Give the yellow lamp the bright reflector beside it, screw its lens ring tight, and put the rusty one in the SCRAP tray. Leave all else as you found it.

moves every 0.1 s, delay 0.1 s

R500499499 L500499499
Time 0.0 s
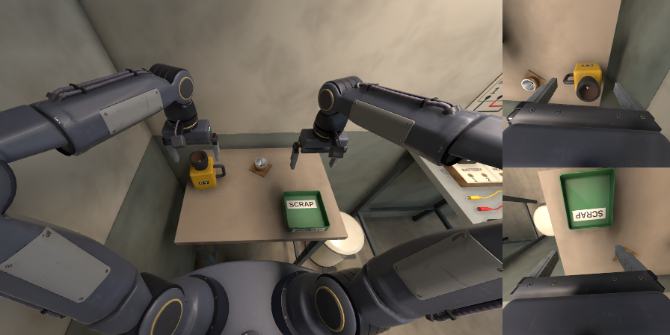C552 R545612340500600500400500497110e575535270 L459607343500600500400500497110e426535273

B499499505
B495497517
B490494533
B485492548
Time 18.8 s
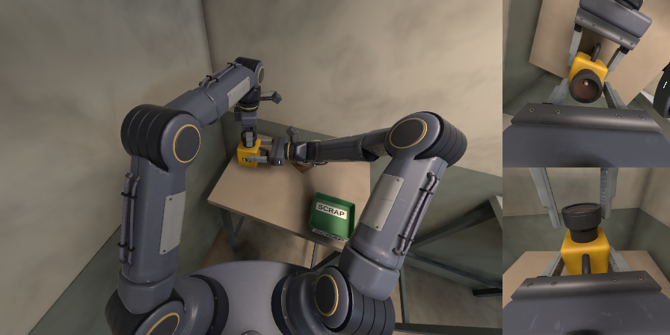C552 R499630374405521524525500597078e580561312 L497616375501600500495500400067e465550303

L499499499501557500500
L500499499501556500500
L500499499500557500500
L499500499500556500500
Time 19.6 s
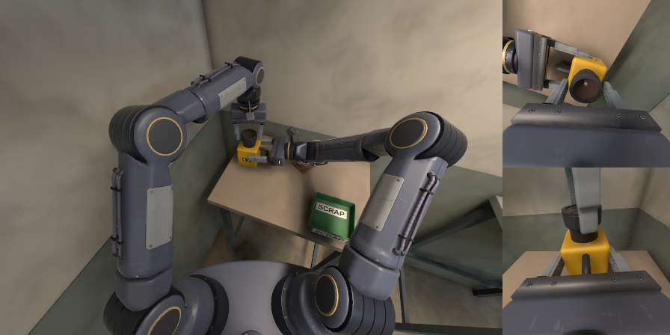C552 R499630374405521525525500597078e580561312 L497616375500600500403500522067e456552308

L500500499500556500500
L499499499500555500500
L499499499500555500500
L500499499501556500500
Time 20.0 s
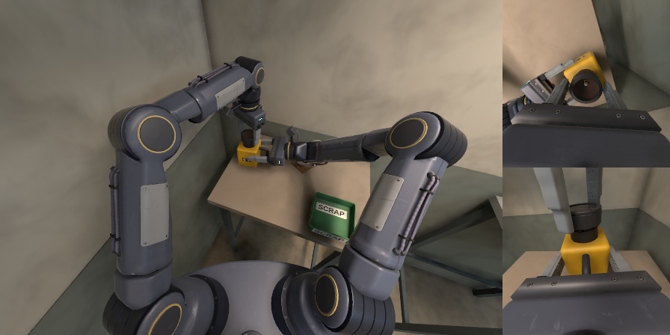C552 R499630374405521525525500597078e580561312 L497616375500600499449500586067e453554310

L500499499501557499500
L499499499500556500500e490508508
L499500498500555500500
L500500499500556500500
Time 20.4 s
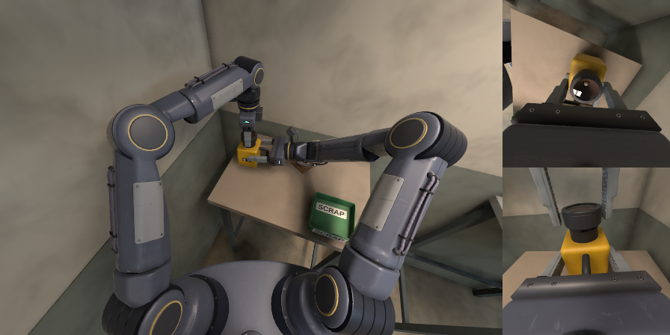C552 R499630374405521525525500597078e580561312 L497616375500600500519500598067e450556312

L500499499500556500500
L500499499500555500500
L499499499500556500500
L500500499501553500500
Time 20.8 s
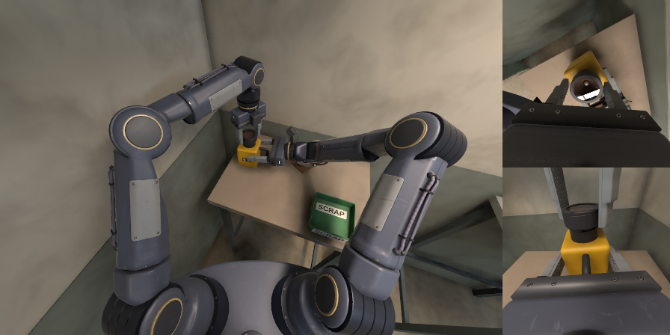C552 R499630374405521525525500597078e580561312 L497616375500600499589500545067e447559315

L499500499501534500500
hold
hold
L500499499500500500479
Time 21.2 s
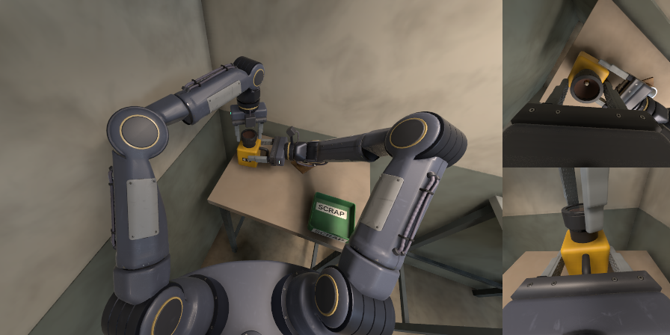C552 R499630374405521525525500597078e580561312 L497616375500600500599500516067e446560315

hold
hold
hold
hold
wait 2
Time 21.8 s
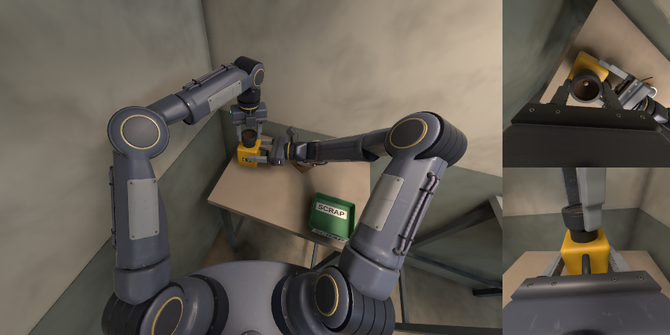C552 R499630374405521525525500597078e580561312 L497616375500600500599500516057e446560315

hold
L499499499500477500500
L499499499500454500500
L499499499500445500500
L499499499500445500500
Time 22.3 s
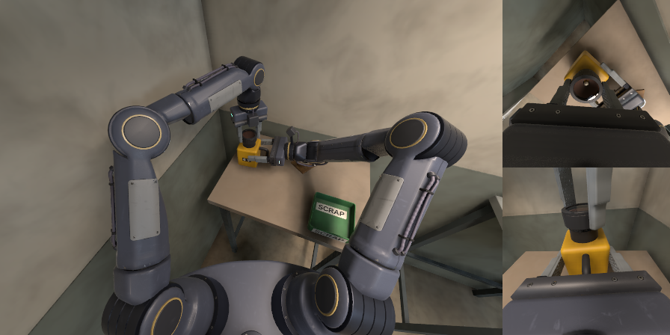C552 R499630374405521525525500597078e580561312 L497616375500600500588500547057e447558314

L499499499500445500500
L499499499500443499500
L499499499500443499500
L499499499500444500500
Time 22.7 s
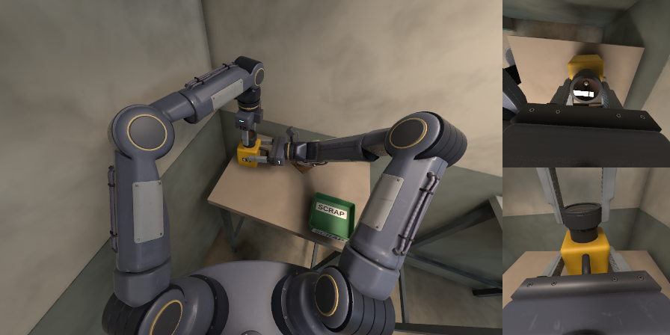C552 R499630374405521524525500597078e580561312 L497616375500600500527500596057e450556312

L499499499500445500500e505498498
L499499499500444500500
L499499499500444500500
L499499499500444500500
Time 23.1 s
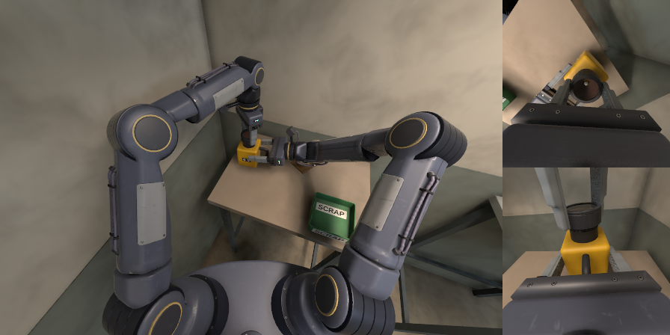C552 R499630374405521524525500597078e580561312 L497616375500600500448500586057e452554310

L499499499500444500500
L499499499500444500500
L499499499500443500500
L499499499500443500500
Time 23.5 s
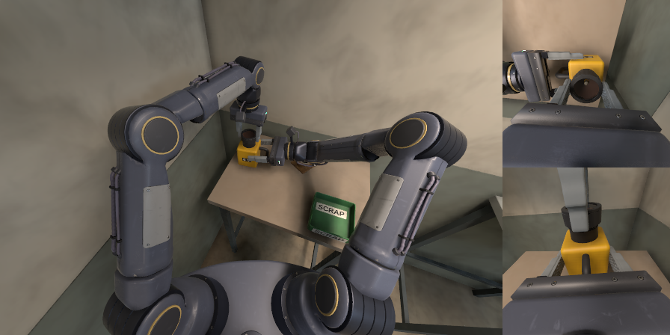C552 R499630374405521524525500597078e580561312 L497616375500600500402500522057e456552308

L499499498500445500500
L499500498500443500500
L499500499500443500500
L499500499500443500500
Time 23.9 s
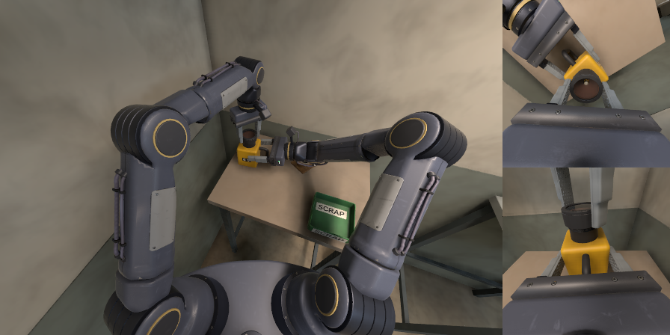C552 R499630374405521524525500597078e580561312 L497616375500600500424500435057e461551305

L499500499500444500500
L499500499500444500500
L499500499500444500500
L499500499500449500510
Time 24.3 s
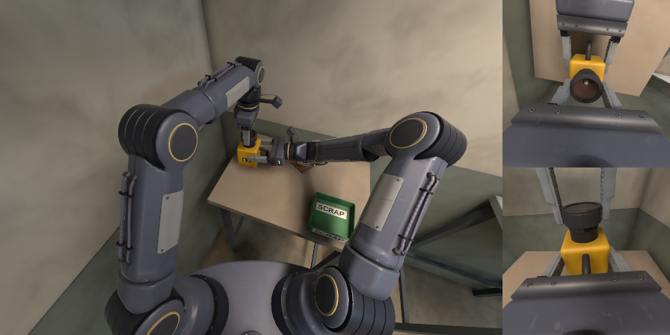C552 R499630374405521524525500597078e580561313 L497616375500600500486500401057e464550304

L499500499500467500500
hold
hold
L500499498500504500500
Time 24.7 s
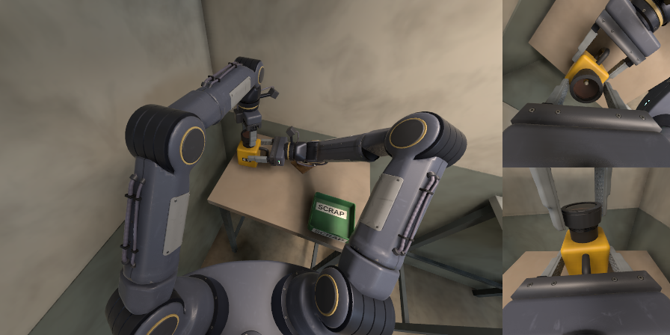C552 R499630374405521524525500597078e580561313 L497616375500600500535500406067e467550303

L500499498500523500500
L499499499500543499500
L499499499500553499500
L500499499500555500500
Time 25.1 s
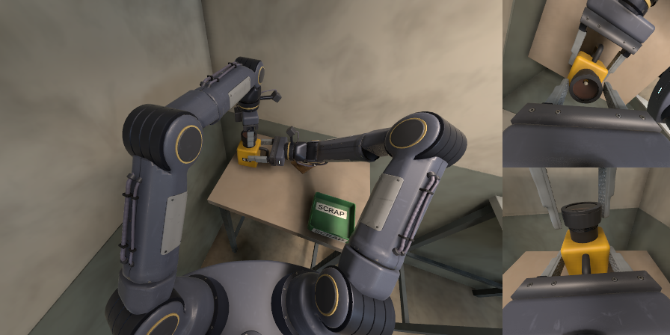C552 R499630374405521524525500597078e580561312 L497616375500600500503500400067e465550303

L500499499501556500500
L499499499501556500500
L499499499500557500500
L500499499500556500500
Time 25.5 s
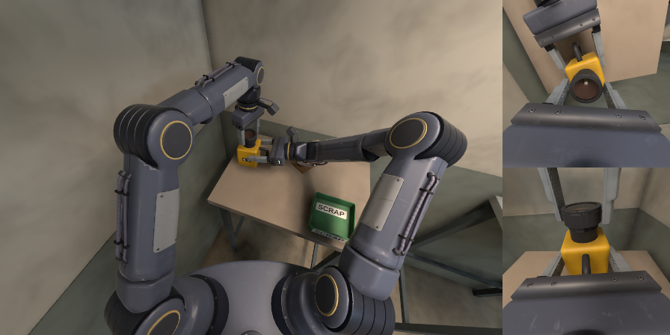C552 R499630374405521525525500597078e580561312 L497616375500600500423500437067e460551306

L500500499500555500500
L499499499500556500500e488506508
L499500499500556500500
L499499499500555500500
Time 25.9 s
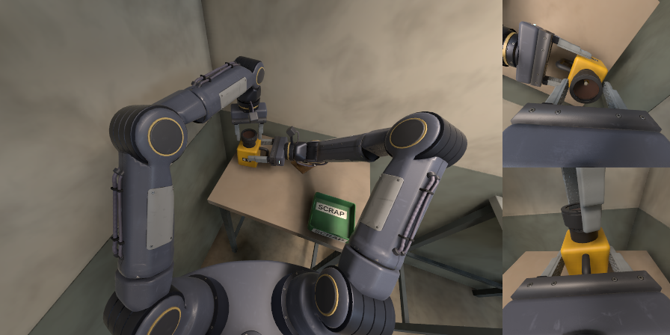C552 R499630374405521525525500597078e580561312 L497616375500600500400500503067e457552308

L500499499500555500500
L500499499500557500500
L499500499501556500500
L499499499501555500500
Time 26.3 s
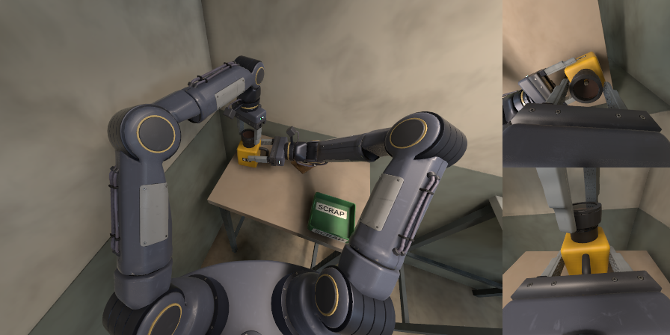C552 R499630374405521525525500597078e580561312 L497616375500600500441500581067e452554310

L499499499500556500500
L500500499500557500500
L500500499500556500500
L500499499500555500500
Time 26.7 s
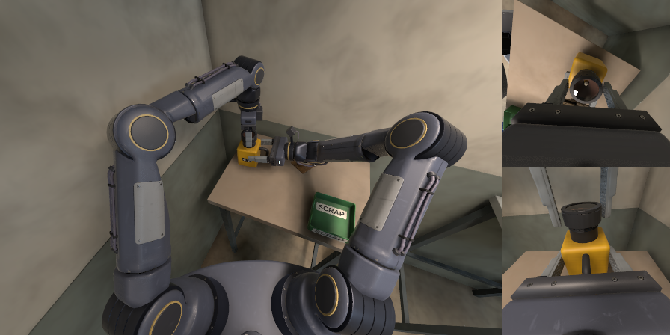C552 R499630374405521525525500597078e580561312 L497616375500600500509500600067e450556312

L499499499500556500500
L499499498500555500500
L499500499500556500500
L500500499500552500500
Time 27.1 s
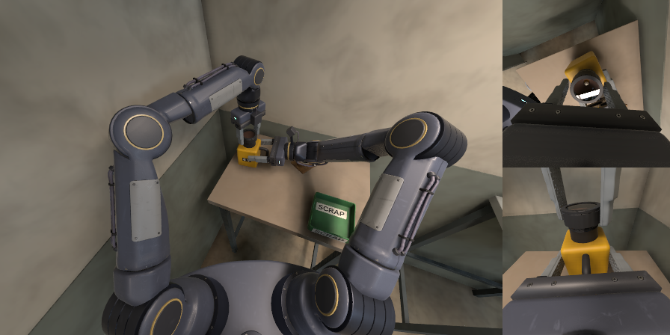C552 R499630374405521525525500597078e580561312 L497616375500600500584500554067e447559314

L500499499500533499500
L500499499500513499500
hold
L500499499501500500479
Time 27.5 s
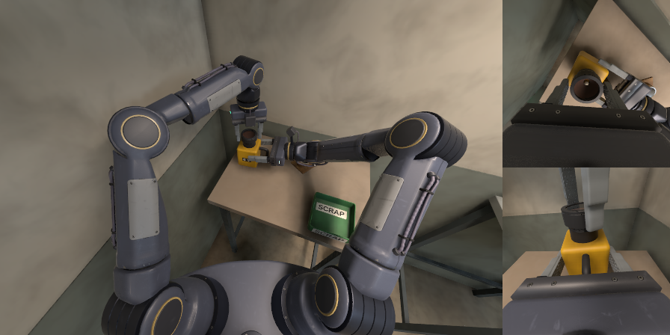C552 R499630374405521525525500597078e580561312 L497616375501600499599499516067e446559315

hold
hold
hold
hold
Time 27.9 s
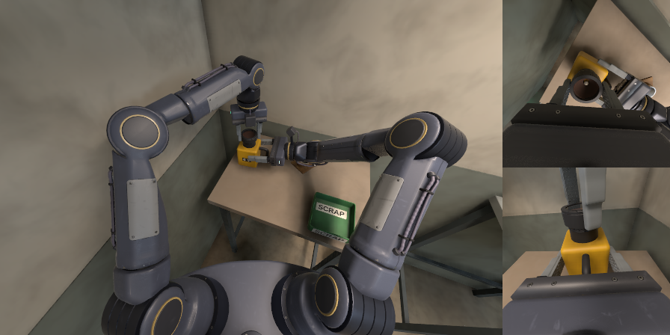C552 R499630374405521525525500597078e580561312 L497616375501600500599499516057e446559315

hold
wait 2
L499500499500477500500
L499500499499454500500e504499499
L499500499499444500500
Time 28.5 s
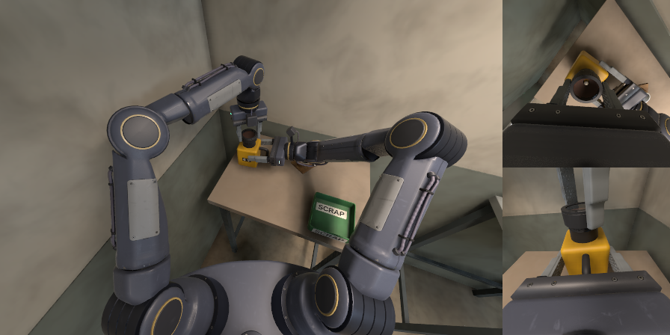C552 R499631374405521525525500597078e580561312 L497616375501600500593499537057e446559315

L499500499500444500500
L499500499500444500500
L499500499499443500500
L499500499499443500500
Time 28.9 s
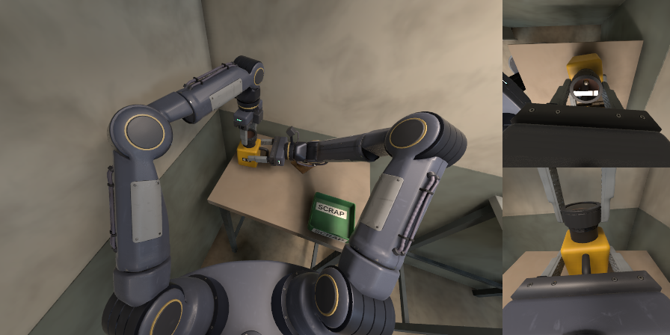C552 R499631374405521525525500597078e580561313 L497616375501600500537500593057e449557313

L499500498499443500500
L499500498499445500500
L499500498499444500500
L499500498499444500500
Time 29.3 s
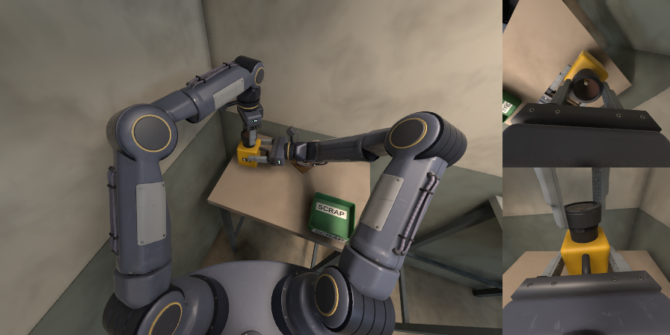C552 R499631374405521525525500597078e580561312 L497616375500600500449500586057e453554310

L499500498499444500500
L499500498499443500500
L499500498499444499500
L499500498499444499500e505500498
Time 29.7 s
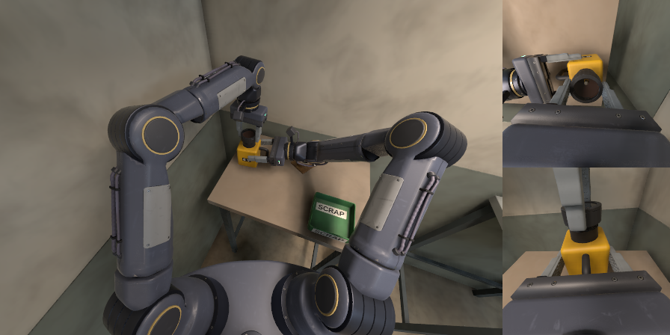C552 R499630374405521525525500597078e580561312 L497616375500600500405500531057e456552308

L499500498499444499500
L499500498500444499500
L499500498500443499500
L499500499500443499500
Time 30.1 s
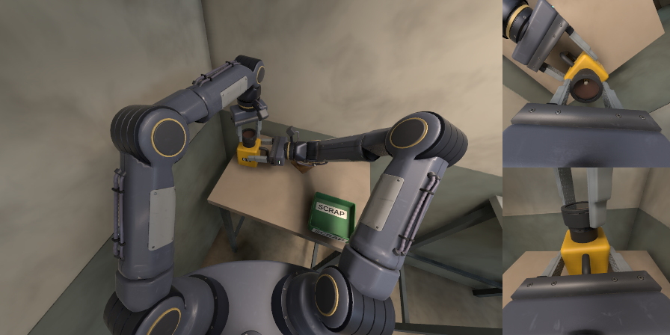C552 R499630374405521525525500597078e580561312 L497615375500600500412500452057e459551306

L499500499500444499500
L499500499500444499500
L499500499500444500500
L499500499500444500500
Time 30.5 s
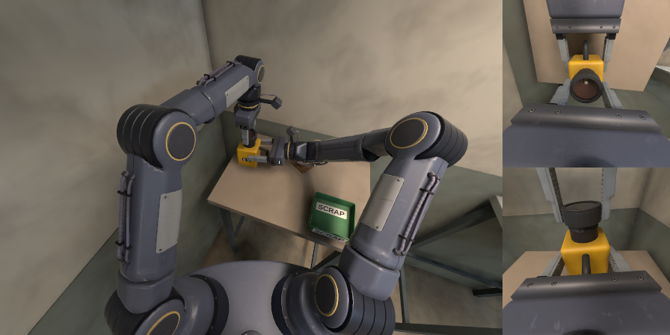C552 R499630374405521525525500597078e580561312 L497615375500600500475500403057e463550304

L499500499500447500500
L499499499500466500500
L499497499
hold
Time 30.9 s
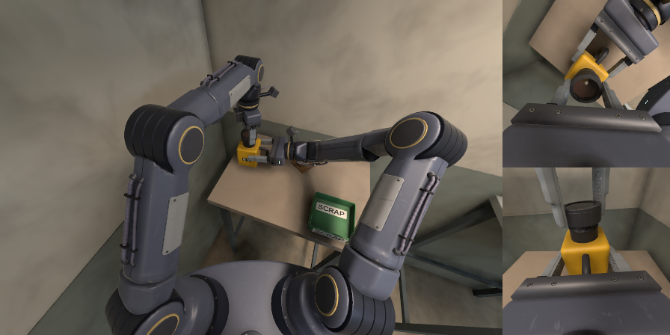C552 R499630374405521525525500597078e580561312 L497615375500600499534499406057e467550303

hold
hold
R499500499500500500522 L500497498
L500494498
L500489499
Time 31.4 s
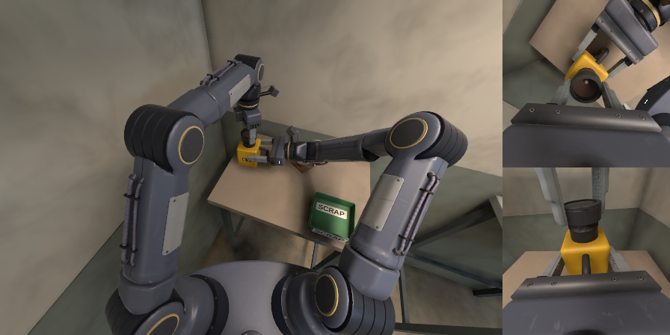C552 R499630374405521525525500597078e580561312 L497614375500600500534499406057e467550302

R499499499 L499486499
L498484498
L497484495
R499499499500500499500 L492488489
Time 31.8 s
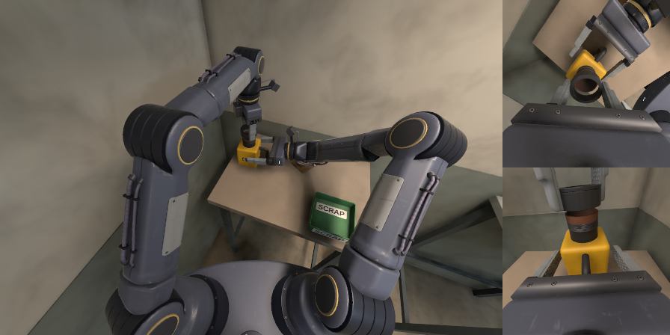C552 R499630374405521525525500597100e580561312 L497609374500600500534499406057e466549302

R499498499499500497500 L487492481
R499495499498500493500 L480496471
R499493499498500490500 L474499463
R499492499497500486500 L469500458
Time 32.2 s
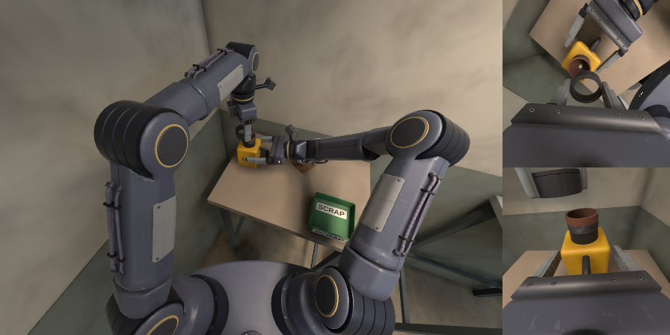C552 R499630374406526524525501597100e578558311 L492606367500600500534500406057e461543295

R499490499495500483500 L468501455
R500489499495500481500 L468501454
R500489499495500481500 L468501454
R501489500495501481500 L469500456500500501500
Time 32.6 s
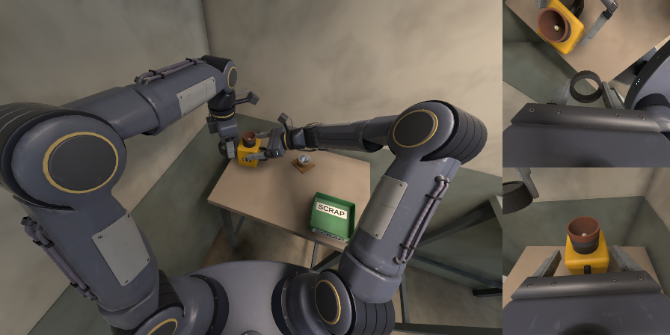C552 R499626374415548522525500597100e571549304 L480607350501600500534500406057e448534279

R501489499495501481500 L473500461
R501488499495500481500 L478500468
R500488499495499481500 L484500477
R499489500495498481500 L491500487
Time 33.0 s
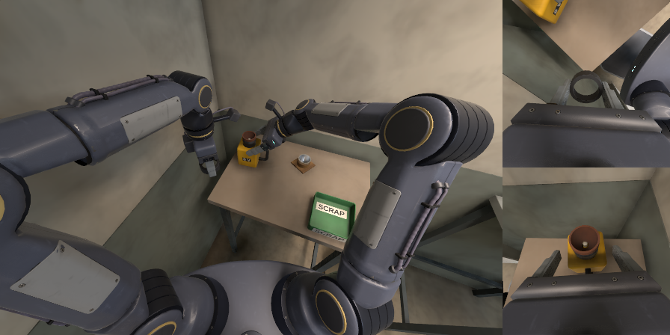C552 R499621374431570518525500597100e561542298 L468607334500600501534501406057e435531264

R498489499495497481474 L496500494
R498490499496496481500
R498489499496495481500
R498489499496494481500
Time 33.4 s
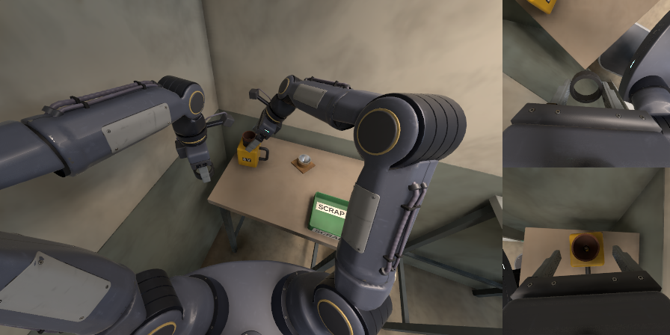C552 R499617375453588510521500598100e549541298 L466607330500600500534500406057e432531261

R498488500497495481500
R498488500497495481500
R498488499498495482500
R499489500498495484500
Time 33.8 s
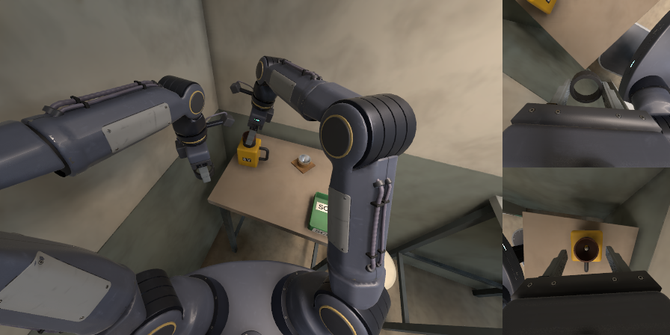C552 R498612375478598503514500599074e537544300 L466607330500600500534500406057e433531261

R499491500499496487500
R500494500499497491500
R500496499499498494500
hold
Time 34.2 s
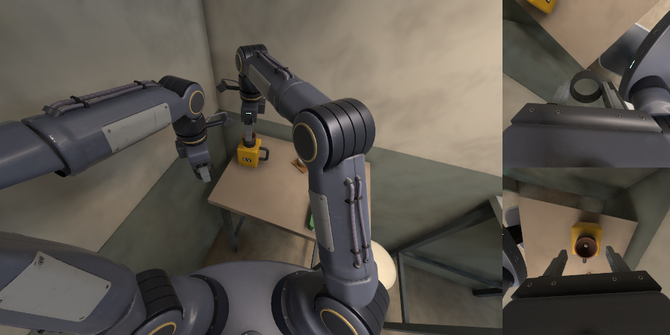C552 R498608375498600500508500600074e529547302 L466607330500600500534500406057e433531261

R500499499500500499500
hold
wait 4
R502500499 L502499498
hold
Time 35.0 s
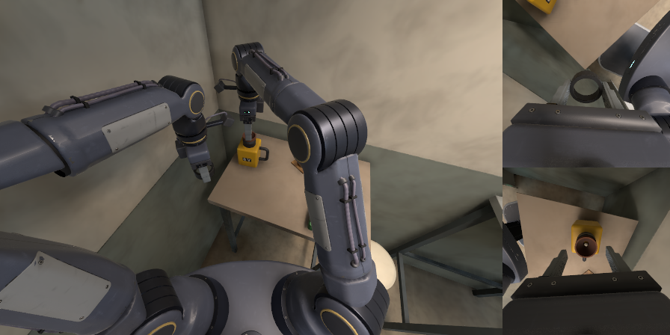C552 R498608375500600500507500600074e528548303 L466607330500600500534500406057e433531261

hold
hold
R500501499500500500494
R500503499
R500506499
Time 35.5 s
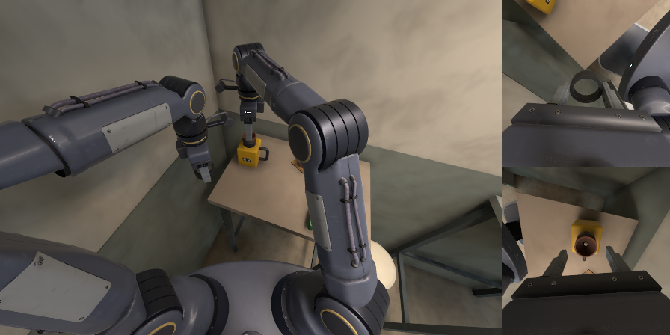C552 R498609375500600499507501600074e528548303 L466607330500600500534500406057e433531261

R500508499501500500500
R500510499
R500509499
R500507499500500501500
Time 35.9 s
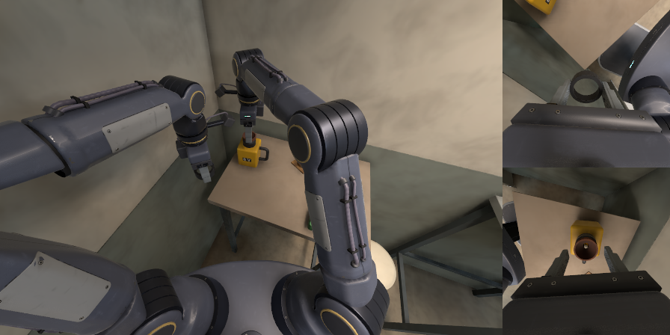C552 R498612375500600500507500600068e528548303 L466607330500600500534500406057e433531261

R500504499
R501501499
hold
hold
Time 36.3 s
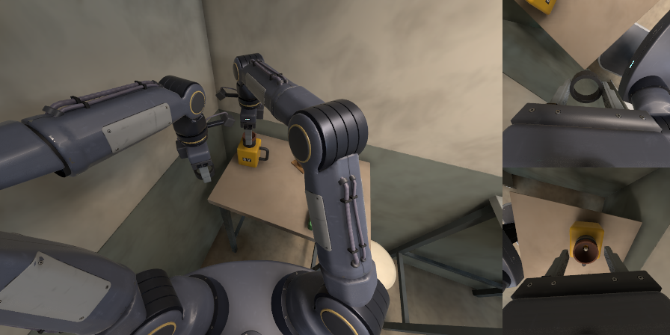C552 R498614375500600500507500600068e528548303 L466607330500600500534500406057e433531261

R500500499500500500468
hold
hold
hold
hold
